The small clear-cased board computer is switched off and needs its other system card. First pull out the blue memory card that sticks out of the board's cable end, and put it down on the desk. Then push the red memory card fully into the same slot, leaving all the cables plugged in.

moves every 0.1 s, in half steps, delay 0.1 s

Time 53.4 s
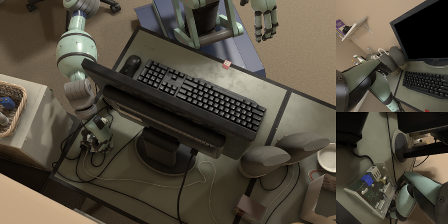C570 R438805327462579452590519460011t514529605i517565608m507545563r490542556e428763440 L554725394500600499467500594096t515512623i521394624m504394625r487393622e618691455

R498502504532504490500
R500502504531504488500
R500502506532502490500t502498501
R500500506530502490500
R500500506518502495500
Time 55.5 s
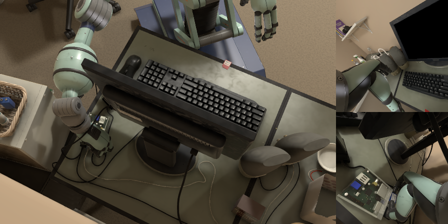C570 R439805329470593481591522466011t516527606i518563608m506543574r490540566e439753425 L554725394500600499467500594096t515512623i521394624m504394625r487393622e618691455

Rt502506498i500496497m501500497r500500497
Rt502508497i501494496
Rm500500497
R500504506m500500497r500500497
Ri501494498m500500497
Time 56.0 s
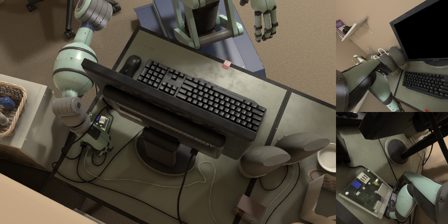C570 R439805329470593481591522466009t516529606i518563607m507543571r490540563e439753425 L554724394500600499467500594096t515512623i521394624m504394625r487393622e618691455

Rm500500497r500500497
hold
Rt502505497m500500497r500501497
hold
Rm500500497r500501497
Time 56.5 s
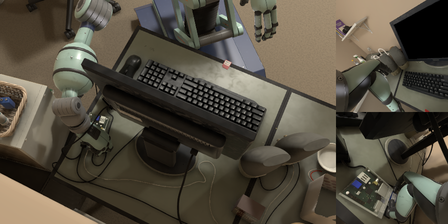C570 R438805329470593481591523466009t516530606i518563607m506544567r490540559e439753425 L554724395500600499467500594096t515512623i521394624m504394625r487393622e618691455

R500506506494502500500
R500508504488502503500
R500508504484504503500m500501498r500502499
R498508502484512503500
R498508500486518503500
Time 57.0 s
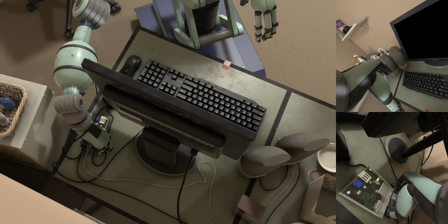C570 R438805329467591475590522463009t515530606i518563608m506544564r490542556e436756428 L554724395500600499467500594096t515512623i521394624m504394625r487393622e618691455

R498508500490522501500
R498506500492524500500
R496506500494524500500
R496506500496518500500
R498506502496510500500
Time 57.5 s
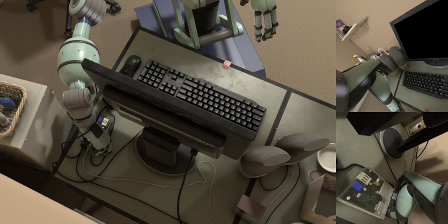C570 R437805328459588476580521444008t514531605i518563608m506545563r490543556e433760433 L554724395500600499467500594096t515512623i521394624m504394625r487393622e618691455

R500506504
hold
hold
hold
R500506502492492500500
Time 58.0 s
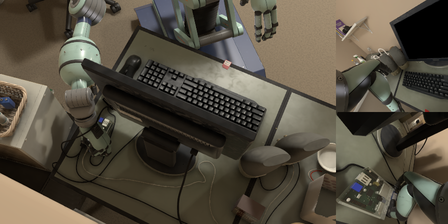C570 R437805328458588476579521442008t514531605i518563608m506545563r490543556e433760433 L554724395500600499467500594096t515512623i521394624m504394625r487393622e618691455

R498506502484484505500
R498506502478482505500
R498506500476480505500
R498506498474480505500
R498506500472484505500t503503499
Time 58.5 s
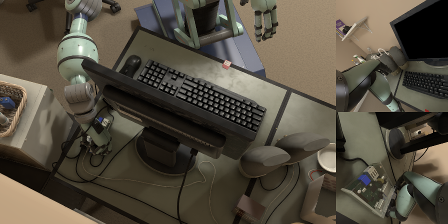C570 R437805326459580457586518452008t515531605i518564608m506545563r490543556e429762438 L554724395500600499467500594096t515512623i521394624m504394625r487393622e618691455

R496506500470486506500
R496506500470488504500
R498506500470488502500
R498506502470490502500
R498504502470492502500
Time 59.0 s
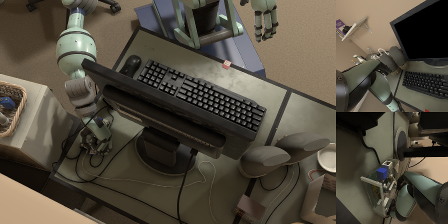C570 R437805325462564433591511459008t515531605i518564608m506545563r490543556e424766446 L554724395499600499467500594096t515512623i521394624m504394625r487393622e618691455

R498502502472494501500e508520508
R498504502482498501500
hold
hold
hold
R500502504502500498500
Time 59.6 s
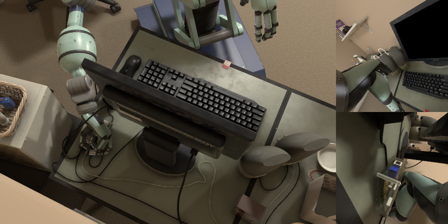C570 R437804324463553423592507461009t514531606i518564608m506545563r490543556e423769451 L554724395499600499467500594096t515512623i521394624m504394625r487393622e618691455

R500500504506500498500
R498500502510500495500
R498500502516500495500
R498498502520500495500t505503499i501492495
R498498502524500495500
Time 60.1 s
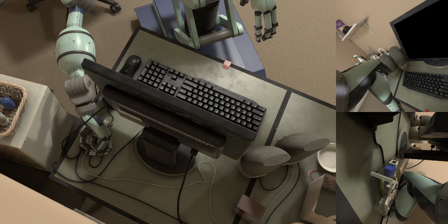C570 R437805324464561430592510462009t515531606i518564608m506545563r490543556e423766447 L554724394500600499467500594096t515512623i521394624m504394625r487393622e618691455

R498498502528500495500
R498498502530500496500
R498498502532502496500
R498498502532502494500
R498500504528500495500
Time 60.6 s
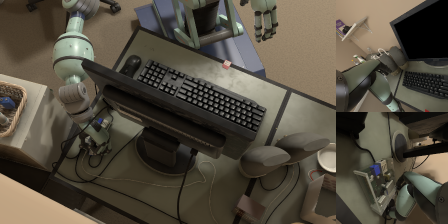C570 R437805324466578447592517465009t516530606i518563607m506545563r490543556e428761438 L554725394500600499467500594096t515512623i521394624m504394625r487393622e618691455

R500500506522500495500
R500498506512500497500
hold
R498500504
R498500504500502498500
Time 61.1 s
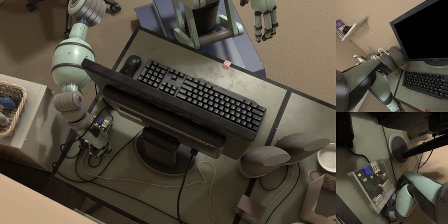C570 R437805325468586461593520469009t517530606i518563607m506545563r490543556e433757431 L554725394500600499467500594096t515512623i521394624m504394625r487393622e618691455

hold
hold
R498502504492500506500
R498502504485500515500
R498500506483502517500t501504499i501494498
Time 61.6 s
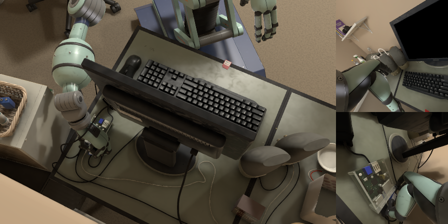C570 R437805325464583458592523468008t517530606i518563607m506545563r490543556e431758433 L554725394500600499467500594096t515512623i521394624m504394625r487393622e618691455

R500500506483504515500
R498500502488506509500
R498500500496508502500
R498500498500510500500
R496500498498510498500
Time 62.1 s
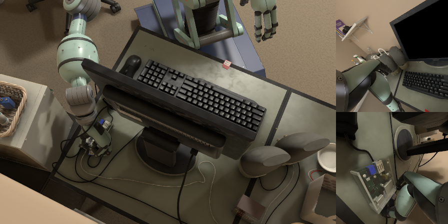C570 R436805324454575453587528461008t517530606i518562607m506545563r490543556e429759436 L554725394500600499467500594096t515512623i521394624m504394625r487393622e618691455

R496500500498508498500
R496500500500508500500
R498500500500506500500
hold
hold
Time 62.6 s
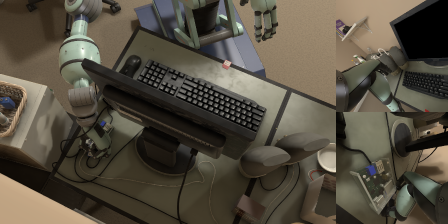C570 R436805323451575455585528455008t517530606i518562607m506545563r490543556e430760436 L554725394500600499467500594096t515512623i521394624m504394625r487393622e618691455

hold
hold
R500498504502500502500
hold
R500498506502502502500
hold
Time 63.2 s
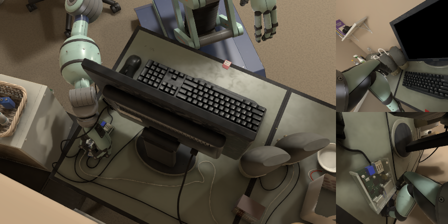C570 R436805323451575456585529455008t517530606i518562607m506545563r490543556e430759435 L554725394500600499467500594096t515512623i521394624m504394625r487393622e618691455

hold
hold
Rt500502499i500498499
R498502504t500500501i500499500
Rt500499500i500501500
hold
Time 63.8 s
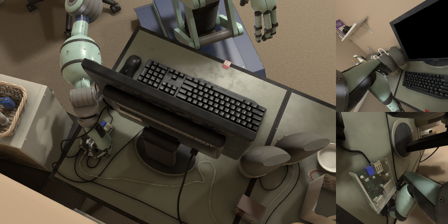C570 R436805324450575457584530455007t516531606i518562607m506545563r490543556e430759435 L554725394500600499467500594096t515512623i521394624m504394625r487393622e618691455

Rt501498500i500501499
Rt501498500
Rt500494501i499505500m500500501
Rt501493501i499507501m500499505r500498504
Rt501494501m500499506r500499505
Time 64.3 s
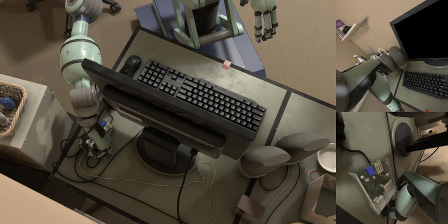C570 R436805324450575457584530455013t516526606i518565607m506544563r490543556e430760435 L554725394500600499467500594096t515512623i521394624m504394625r487393622e618691455

Rt502496500i500502500m500500506r500499505
R500498504m500500506r500499506
Ri500499500m500500505
R500496502502498494500t501500500m500500504r500499504
R496496500505494486500t501501500
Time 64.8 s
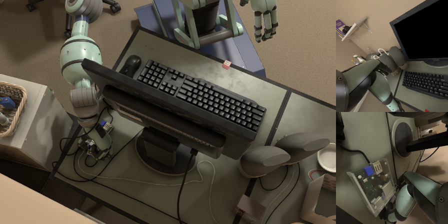C570 R436805323450575457584530455020t517522606i517569607m506544572r490541564e430760435 L554725394500600499467500594096t515512623i521394624m504394625r487393622e618691455

R496496500507492478500t500502500
R496498500507492476500t500503500
R496498500507494476500t499503500
R496496502509494476500
R498496504507494482500
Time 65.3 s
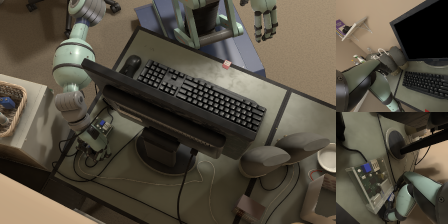C570 R436805322470586459592514463016t517525606i517569607m506544574r490541566e435756429 L554725394500600499467500594096t515512623i521394624m504394625r487393622e618691455

R502498506504496492500
hold
hold
hold
hold
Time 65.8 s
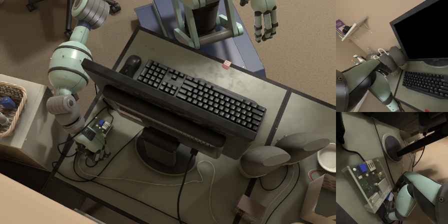C570 R436805322476589460593510466016t517525606i517569607m506544574r490541566e436755428 L554725394500600499467500594096t515512623i521394624m504394625r487393622e618691455

Rt501500500
R500500506
hold
R500498506
hold
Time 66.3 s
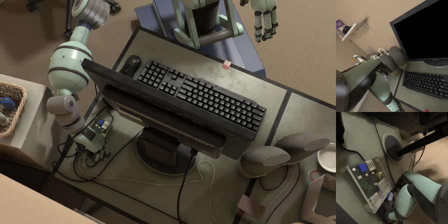C570 R436805322476589460593510465016t517525606i517569607m506544574r490541566e437755428 L554725394500600499467500594096t515512623i521394624m504394625r487393622e618691455

Rt500499500
hold
hold
R499498512500498498500
R497498514500496498500
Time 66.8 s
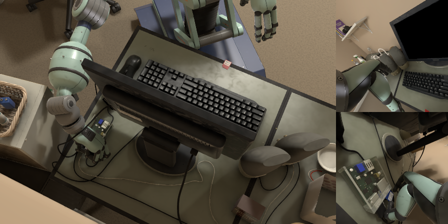C570 R436805322476589460593510466016t517525606i517569607m506544574r490541566e436755428 L554725394500600499467500594096t515512623i521394624m504394625r487393622e618691455

R495500514500496500500
Rt501500501
R498500508
hold
hold
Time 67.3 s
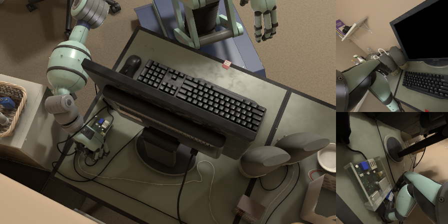C570 R436805323477589460594510468016t517525607i517569607m506544574r490541566e436755428 L554725394500600499467500594096t515512623i521394624m504394625r487393622e618691455

R498500508t500502500i500499500
R497500510t500505499i500495500
hold
R498498508i501495500
Rt501502500i501495500
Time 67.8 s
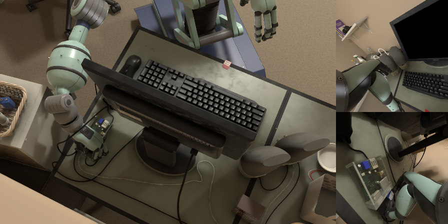C570 R435805323477589460594510468010t517529606i518565608m506544574r490541566e436756428 L554725394500600499467500594096t515512623i521394624m504394625r487393622e618691455

Rt500498500i500499500
Rt500501499i500498499m500500499r500500499
R498498508t501504498i501496498m500500497r500500497
hold
Rt501504499i501495499m500500497r500500497
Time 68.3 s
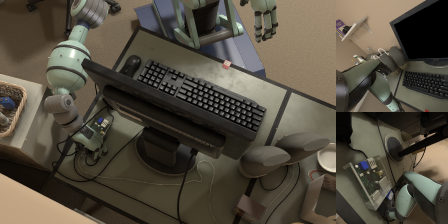C570 R435805323477589460594510468010t517529606i518563607m506544573r490541565e436755428 L554725394500600499467500594096t515512623i521394624m504394625r487393622e618691455

Rt500502499i500497499m500500497r500500497
Rm500500497
Rm500500497r500501498
R498496506492504502500
R498494506484510509500
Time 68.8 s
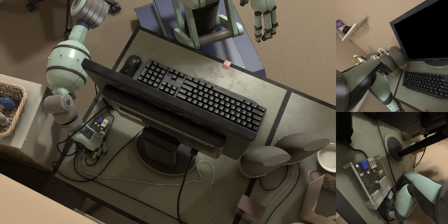C570 R435805323477588459594510467009t517530607i518563608m506544568r490541560e436755428 L554725394500600499467500594096t515512623i521394624m504394625r487393622e618691455

R496494506483512511500
R496494506482510509500
R498494504488508505500
R498498504494506500500
R498498502498504498500
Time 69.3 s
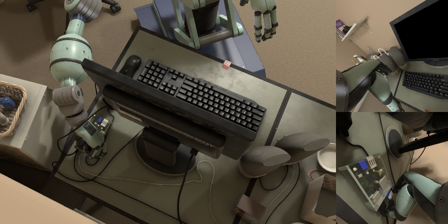C570 R434804323466580450590512458009t517530607i518563608m506544567r490542560e429760437 L554725394500600499467500594096t515512623i521394624m504394625r487393622e618691455

R496500502502504498500
R496498500500504500500
R498498502498504502500
R498498502
R496498502502502498500
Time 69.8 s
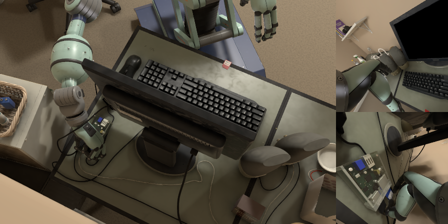C570 R433804322465580451588511455009t517530607i518563608m506544567r490542560e429760437 L554725394500600499467500594096t515512623i521394624m504394625r487393622e618691455

hold
R498498504
hold
hold
hold
R498482502500500502500
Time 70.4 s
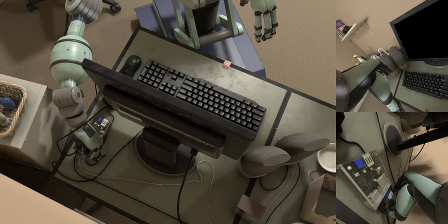C570 R433804321465580452588511454009t517530607i518563608m506544567r490542560e430760436 L554725394500600499467500594096t515512623i521394624m504394625r487393622e618691455

R496464502498498506500
R490448509496494508500
R487438519494488508500
R482428535492482508500
R477426551494476508500t500503498
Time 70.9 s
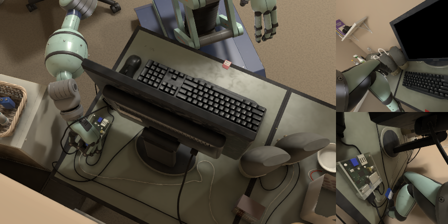C570 R431790324464575445591516462009t517530607i518563608m506544567r490542560e423755440 L554725394500600500467500594096t515512623i521394624m504394625r487393622e618691455

R478432571494474506500i501496499m500500499r500500499
R483442589496474504500t500504498m500501498r500501498e439454559
R491458589498478500500t500504497i501495498e447452557
R498470576500482498500t500505497i501494498m500501498r500501498e474488539
R504478568500482496500i501493497m500500498r500501498e495530528
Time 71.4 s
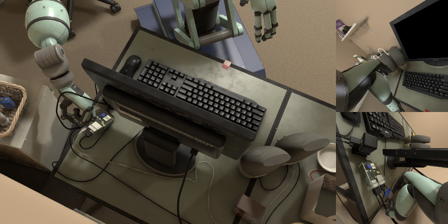C570 R429777341471571436596520480009t517530607i518563608m506545565r490542558e408744455 L554724394500600499467500594096t515512623i521394624m504394625r487393622e618691455

R510484574500482494500t500506497e500542530
R516486581502480496500i501492497e498534534
R521486589502476496500m500500499e500534534
R527490597502472494500e504538536
R533498602504470494500
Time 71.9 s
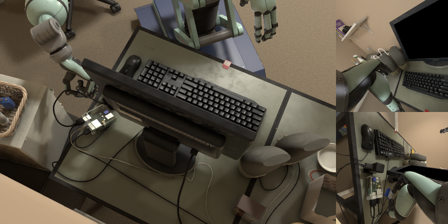C570 R433772361485571431598518498009t517530607i518563608m507545563r490543556e406754468 L554725394500600500467500594096t515512623i521394624m504394625r487393622e618691455

R535502600504468496500
R539504596506468496500
R545504588506466496500
R550506578504464496500
R557512563504464498500
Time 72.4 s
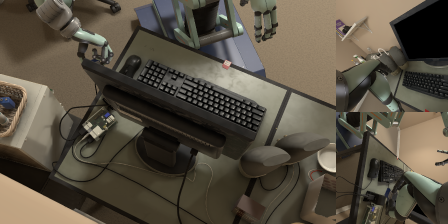C570 R446773388511573433594515531009t517530607i518563608m507545563r490543556e410767483 L554725394500600499467500594096t515512623i521394624m504394625r487393622e618691455

R561514549506464498500
R562516539506464498500e493482476
R564516535504464500500
R564514537504464500500t500504498i501495498
R564514537504464500500t500503498i501496498m500500501r500499501
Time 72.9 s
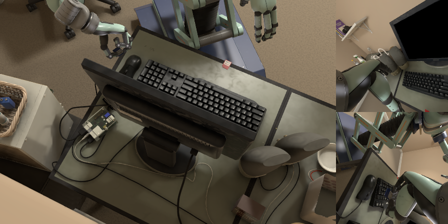C570 R465778399532576443578513561009t517530607i518563608m507545563r490543556e409766481 L554725394500600499467500594096t515512623i521394624m504394625r487393622e618691455

R564514535504464498500m500500502r500499502
R564514535504464498500m500500503
R562512535502464500500r500499502
R562514533502464500500e497466442
R564516529504464498500i500495498
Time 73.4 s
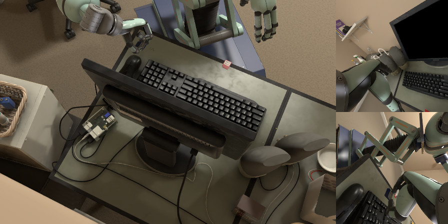C570 R481781407548577458556511582009t517530607i518563608m507545566r490542558e409764475 L554725394500600499467500594096t515512623i521394624m504394625r487393622e618691455

R561518525504464498500t501504498i501494498r500500499
R557520517502464500500t500505497m500500499r500501498
R557522509500464500500t500506497i501493497m500500498
R558524503500466498500r500501498e558532421
R558526499500466498500m500500498e572550426
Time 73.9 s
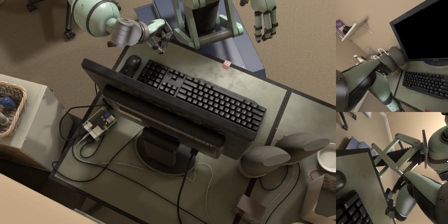C570 R500788412560578480522508597009t518530607i518562608m507545564r490543557e415760456 L554725394500600499467500594096t515512623i521394624m504394625r487393622e618691455

R560528499500464498500
R562528501500464500500t500504497i501495498
R562526501500464500500t500503498i501496499m500500501r500500501e589538433
R560528499500466500500m500500502r500499502e579514434
R558534497500466500500m500499503e579510440
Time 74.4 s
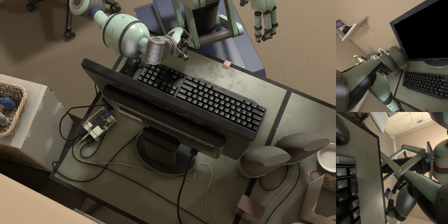C570 R517796412563577502487507599009t518530607i518563608m507545564r490543557e434770440 L554725394500600499467500594096t515512623i521394624m504394625r487393622e618691455

R552538499500470498500r500499502e573506448
R536542502500480498500e552504465
R516542501498490500500t500504498i500495498e535508482
R504536502t500503498i500496498
R500524502
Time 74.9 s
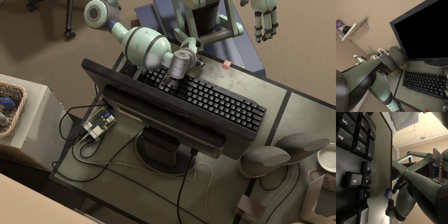C570 R526807412563577513471508595009t518530607i518563608m507544566r490542559e443771433 L554725394500600499467500594096t515512623i521394624m504394625r487393622e618691455

hold
R498506502i501495499
Rt500504497
Rt500505497i501494499m500501499r500501499
Rt500506497m500501498r500501498
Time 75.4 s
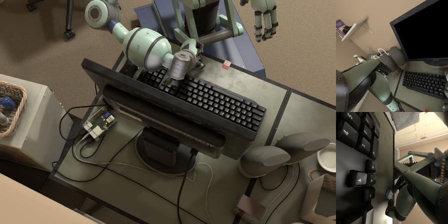C570 R526808412563577513471508595009t518530607i518563607m507544566r490542559e443771434 L554724394500600499467500594096t515512623i521394624m504394625r487393622e618691455

Ri501493498
Rt500504498i501495499
R498504502t500501500i500499500m500500501r500500501
Rt500499500i500501500
hold
R498502502t500499499i500502500
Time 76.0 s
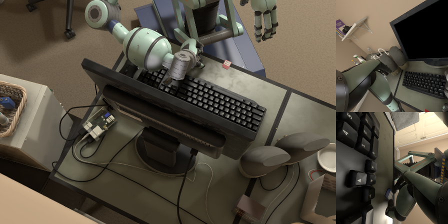C570 R526808412563577513471508595010t518529607i518563607m507545565r490543558e443771434 L554725394500600499467500594096t515512623i521394624m504394625r487393622e618691455

Rt500498500
Rt499495500i499505501
Rt499493500i498510501m500499504r500499503
Rt499495499i498512501m500499505r500499505
Ri499511501m500499507r500498506
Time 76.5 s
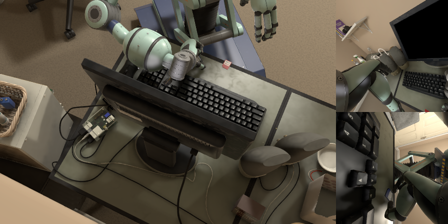C570 R526808411562577513471508595016t517524607i518566606m507544566r490542559e443771434 L554725394500600499467500594096t515512623i521394624m504394625r487393622e618691455

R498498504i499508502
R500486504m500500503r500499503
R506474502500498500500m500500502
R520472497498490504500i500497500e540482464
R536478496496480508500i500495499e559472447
